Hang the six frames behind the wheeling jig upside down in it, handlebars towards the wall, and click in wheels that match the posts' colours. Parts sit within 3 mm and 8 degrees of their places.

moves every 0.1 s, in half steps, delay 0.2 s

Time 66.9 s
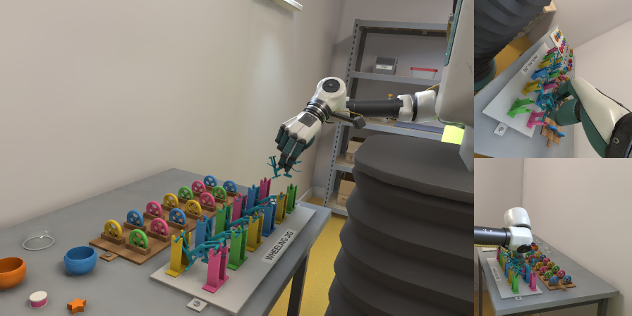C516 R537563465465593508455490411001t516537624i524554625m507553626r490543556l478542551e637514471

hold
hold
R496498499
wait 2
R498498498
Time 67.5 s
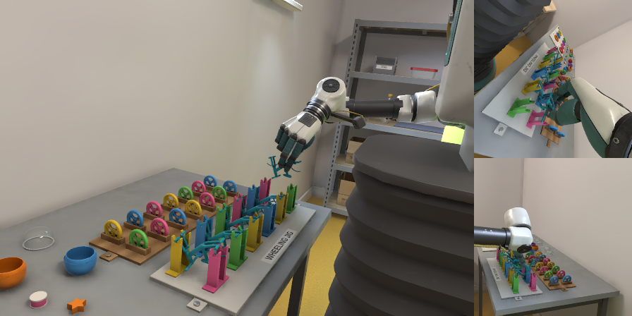C516 R537563465465593507455490411001t516537625i523554625m507553626r490543556l478542551e637514471

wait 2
R498502498502494500500
R498508500503488503500
R496514499505486505500
R496520499505486505500
R496534499503490503500
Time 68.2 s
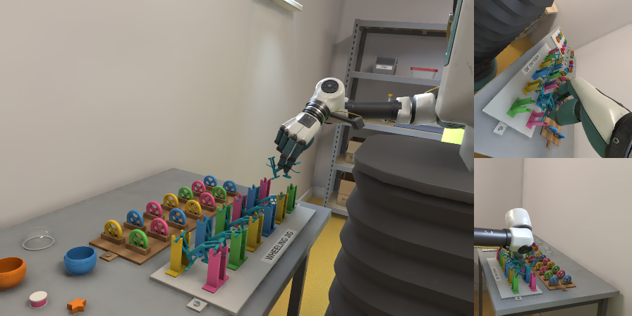C516 R537564465464593507458491410001t516537625i523554625m507553626r490543556l478542551e636517470

R496546499
R496550499
R496546499
R498538500
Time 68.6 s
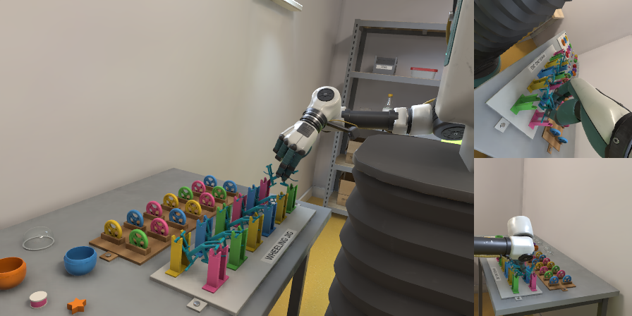C516 R536571465461592507465492407001t516537625i523554625m507553626r490543556l478542551e634524465

R498530500t499508497i500499499m499493496
R500518500t500503499i500499500m500498499
R502510498t500499500i500501500m500501500
Rt500497500i500503500m500503500
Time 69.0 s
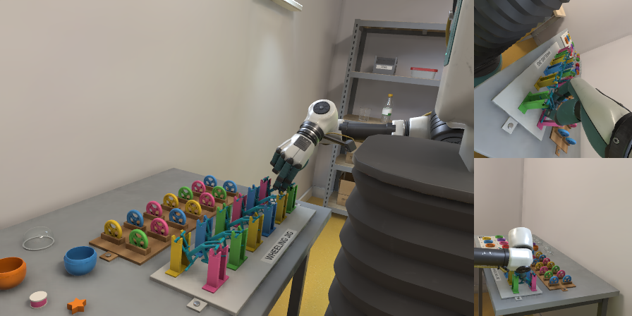C516 R535579465461592507465491407001t516537625i523554625m506553626r490543556l478542551e632530461

Rt500495500i500505500m500505500
Rt499490500i500511500m500513500r500500503l501498502
Rt499494500i500511500m500510500r500499504l501497503
Rt500497500i500507500m500506500r500498507l500498506
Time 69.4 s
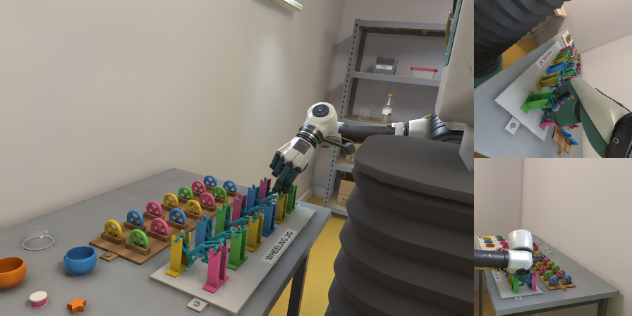C516 R536580465461592507465492407008t516534625i523557625m506556626r490543556l478542551e631530460

Rt500501500i500501500r500499504l500500504
Ri500498500m500499500r500501503l500500503
Rr500500502l501500502
Rr500500502l500500502
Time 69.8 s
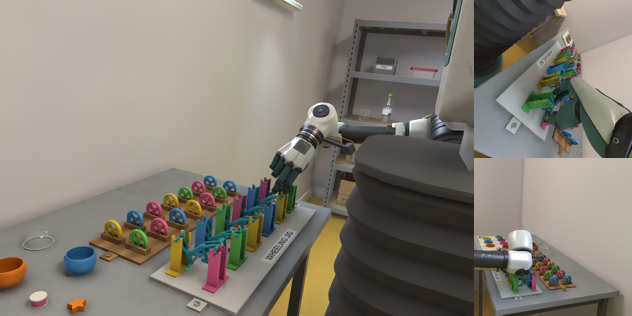C516 R536580465461592507465492407023t515528625i523567625m507566626r490541562l478539556e632530460

Rl500500502
Rr500499501
Rr500499501
Rr500499501
R498482498
R498458498
R498432498
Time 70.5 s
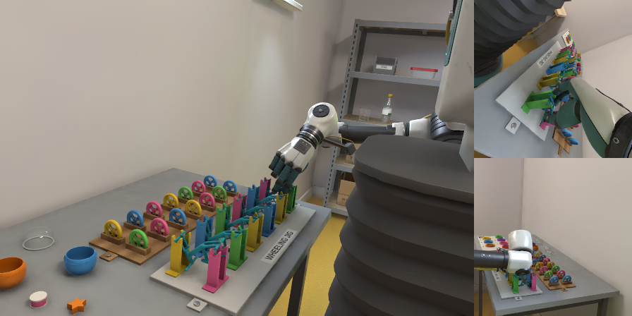C516 R536580465461592507465492407021t515529625i523565625m506565626r490540565l478539559e632530460

R498418498
R498418498
R498428498
R498448498
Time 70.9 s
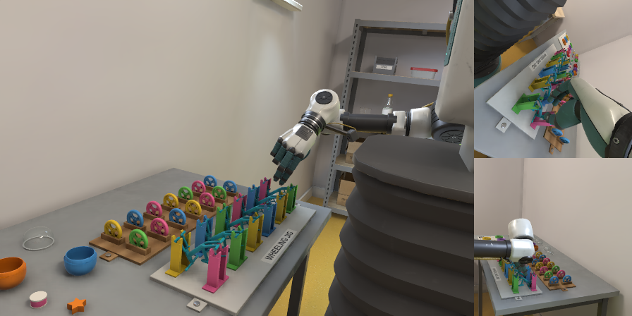C516 R536569465461592507465492407021t515529625i523565625m506565626r490540566l478539559e634523466

hold
hold
hold
B500501500
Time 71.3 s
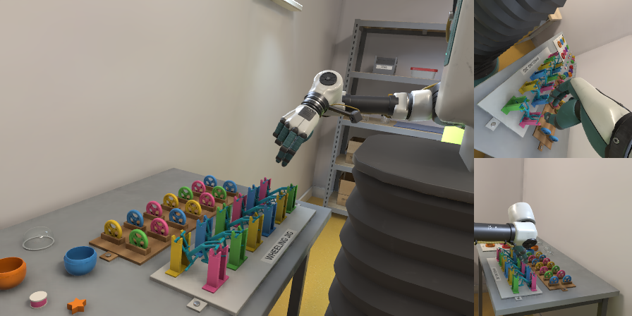C516 R536559465461592507465492407021t515529625i523565625m506565626r490540566l478539559e635515472

B500508500
B501521500
B502537499
B502549499
R492494490 B502557499
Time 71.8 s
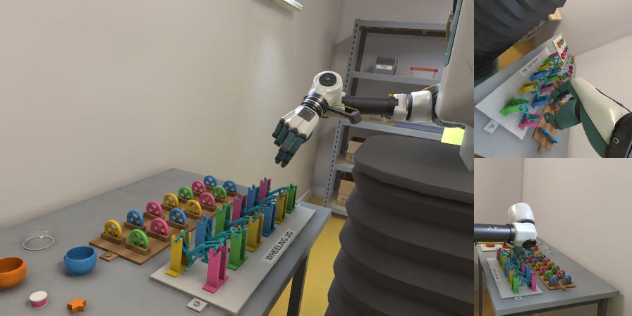C516 R535560463461592506465491407021t515529625i523565625m506565626r490540566l478539559e633515468

B503560499
B503557499
B502549499
R493504505500500500500 B499538503
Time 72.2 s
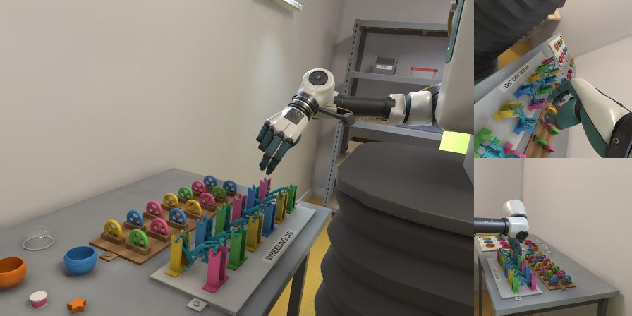C516 R523559441461592507464492407021t515529625i523565625m506565626r490540566l478539559e622515448

R486498491 B498523502
hold
hold
hold
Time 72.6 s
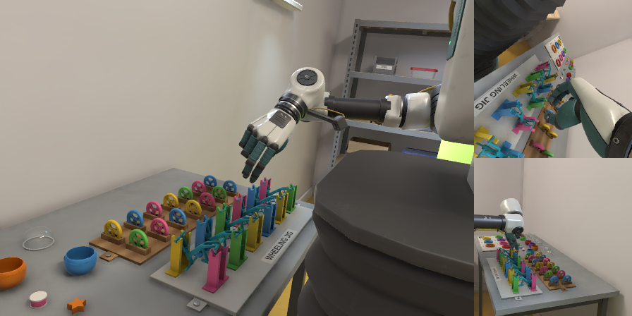C516 R514559426461592508464493407021t515529625i523565625m506565626r490540566l478539559e614516433

hold
hold
hold
hold
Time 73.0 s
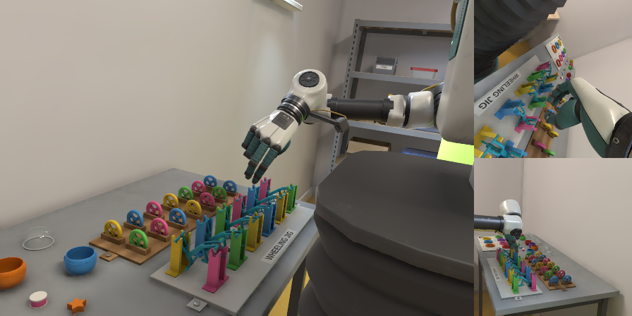C516 R517560429460592507464491407021t515529625i523565625m506565626r490540566l478539559e615514434

hold
hold
hold
hold
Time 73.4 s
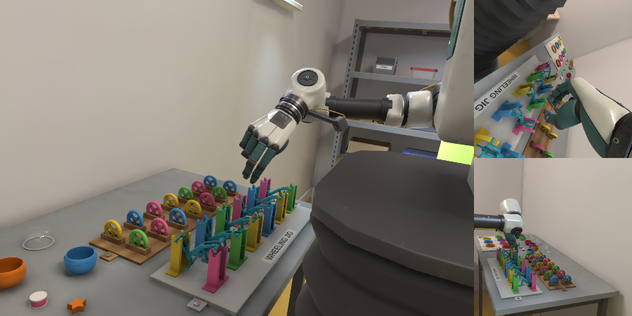C516 R515559427461592507464492407021t515529625i523565625m506565626r490540566l478539559e615515434

R485502464503500495500t500498500i500502500m500503500
R471506430504500491500
R458510403505500487500
R456512396505502485500
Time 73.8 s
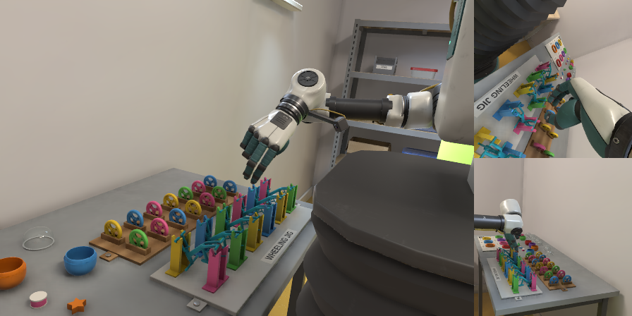C516 R515560426462592508464493407022t515528625i523565625m506565626r490540566l478539559e614517433

R453512389508502483500
R453512389508502483500
R453512389508502483500
R456512394505502485500
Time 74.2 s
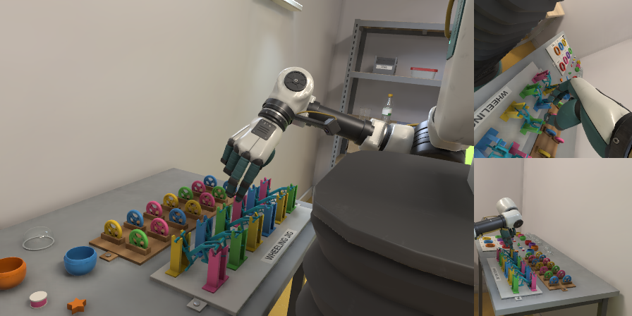C516 R507563407471595512463500407025t515527625i523567625m507568626r490540566l478539559e599538418

R463508408505500487500
R471506428503500488500
R481504455
R491502477501500496500
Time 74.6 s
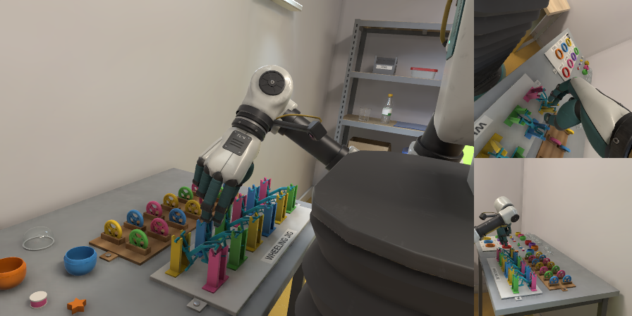C516 R499565387481597516463508408025t515527625i523567625m507568626r490540566l478539559e580553393

hold
hold
hold
R497524495502500502500
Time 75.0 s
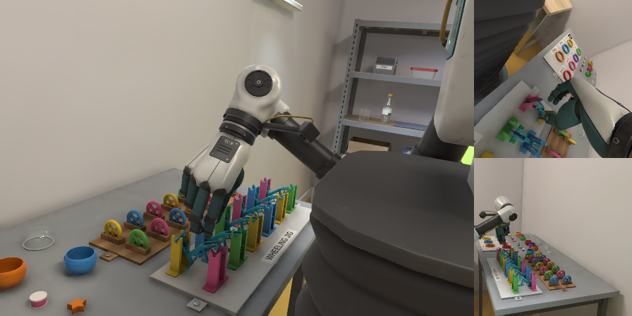C516 R497566381484597517463510408025t515527625i523567625m507568626r490540566l478539559e574555383

R495550495503502505500t500507500i500495500m500494500
R492564498
R489554502502500502500t500507500i500495500m500494500
R491534502t500506499i501495500m500494499
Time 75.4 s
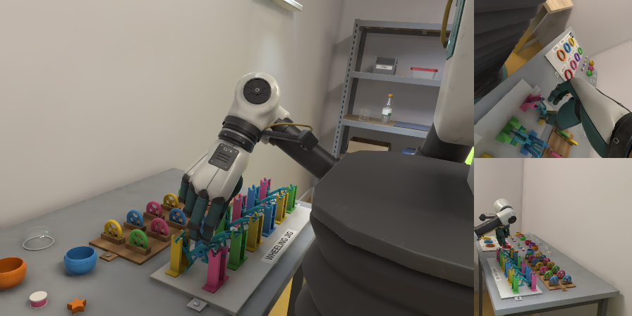C516 R496571381483597518463510408023t515528625i523566625m506567626r490540566l478539559e577555381

R496512499t500506500i500495500m500494500
Rt500505500i500495500m500494500
Rt500499500i500495500m499500500
Rt500504498i500498499m500498498
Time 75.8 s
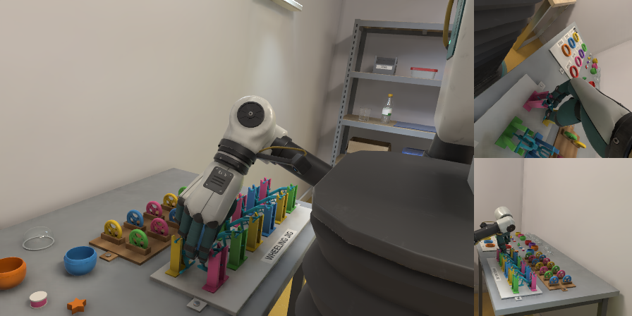C516 R495579381482597518463511408008t515536625i524559626m507559625r490540566l478539559e579556380

Rt501509497i499497499m500497498r500500499l501500499
Rt501514496i499496498m500495498r500500497l501500497
Rt501512496
Rr500500497
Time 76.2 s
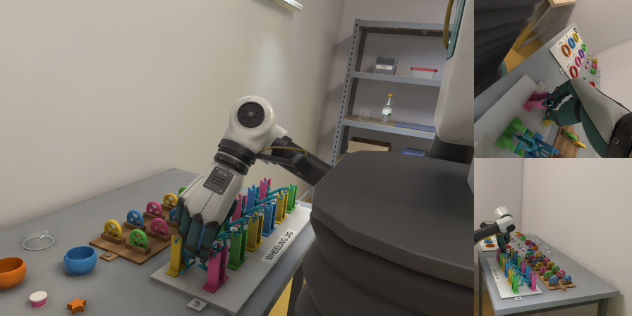C516 R495579381482597518463511408006t515536625i524558625m506557625r490540565l478539559e579556379

Rr500500497l501500498
Ri499495498l501501498
Rr500500497l501501498
Rm500495498r500500497l500500498
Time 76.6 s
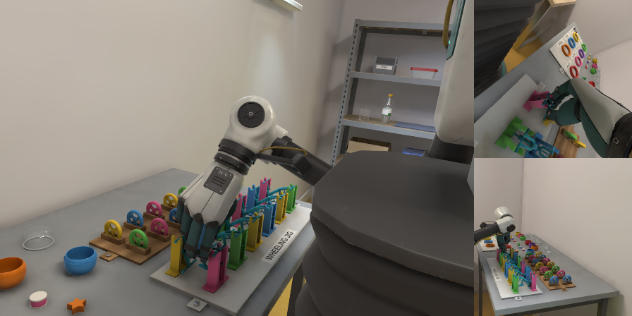C516 R495579382482597518463511408004t515537624i524557625m506557625r490540561l479539556e579556380

Rl500500498
Rt502511496r500501498l500500498
Rt502512496l500501498
R501496496
Rr499501499l500501499
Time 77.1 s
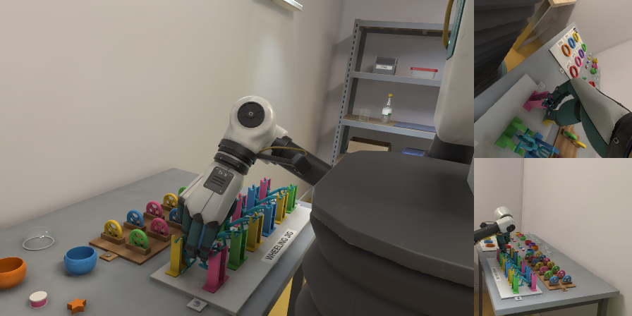C516 R495579381482597518463511408004t515537624i524557625m507556625r491540558l479540552e579556379

hold
hold
R501486496497500503500r500501499l500501499
R501478496497500505500
R501478496494500507500
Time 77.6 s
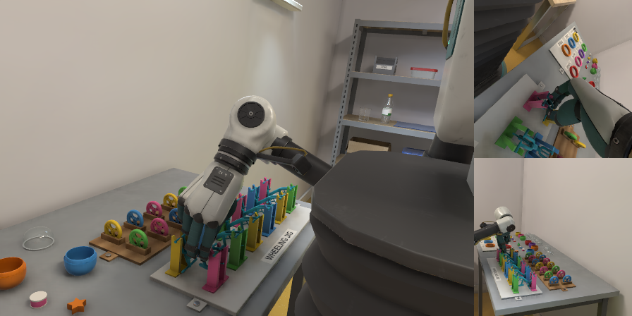C516 R495579381482597518463511408004t515537624i524557625m507556625r490541557l478541551e579556379

R501486496494500509500
R501492496493500511500
R500494498493500513500
R500496498493500513500t501506498i499497499m499498499r500501500
